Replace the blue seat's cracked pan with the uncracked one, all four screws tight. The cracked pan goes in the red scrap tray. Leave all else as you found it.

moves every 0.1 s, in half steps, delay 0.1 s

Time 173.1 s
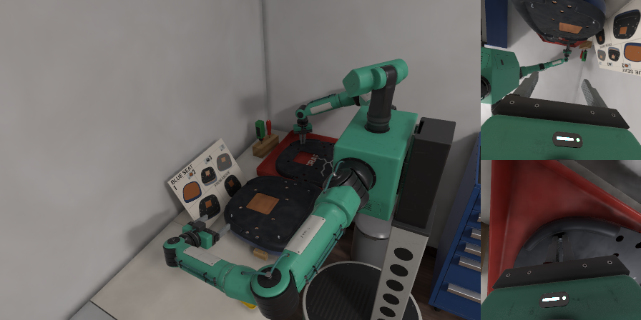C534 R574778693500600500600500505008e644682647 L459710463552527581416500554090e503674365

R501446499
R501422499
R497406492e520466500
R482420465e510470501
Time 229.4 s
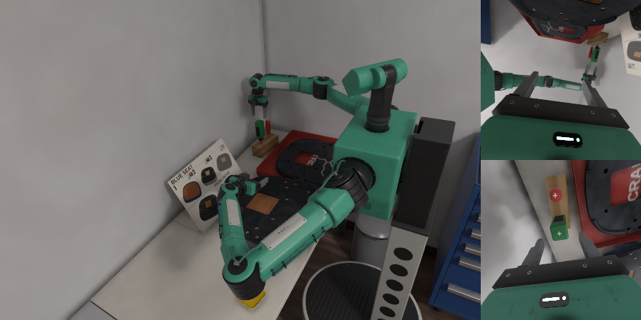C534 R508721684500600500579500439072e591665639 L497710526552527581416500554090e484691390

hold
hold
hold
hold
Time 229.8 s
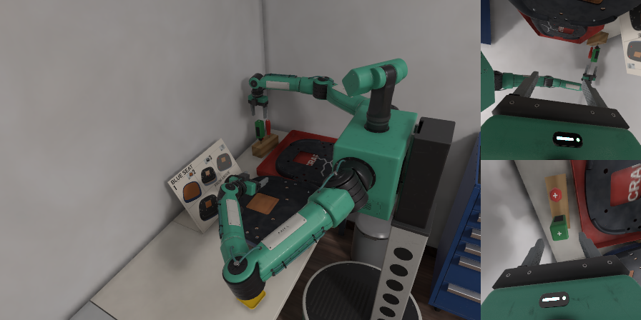C534 R508721684500600500579500439072e591665639 L497710526552527581416500554090e484691390

done
